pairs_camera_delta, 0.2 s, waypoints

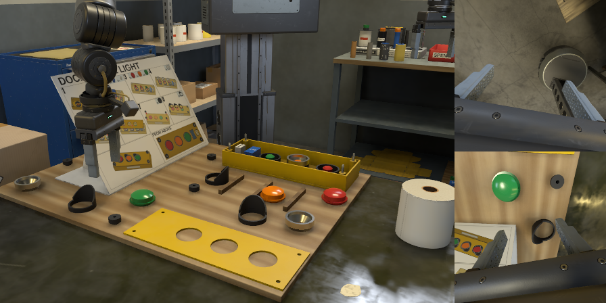R -262 26 933, 1 94 35, -27 34 -90, 78. L 611 -291 1295, 0 94 35, -98 7 -19, 110. Base. Camera 458, 0 -94 -34

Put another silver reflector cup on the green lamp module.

R: position x=-70 y=+6 z=-5 rotation rx=-0.6 ry=+0.2 rz=+0.5 | L: position x=+0 y=+0 z=+0 | base forward=+0 left=+0 turn_left=+0.0
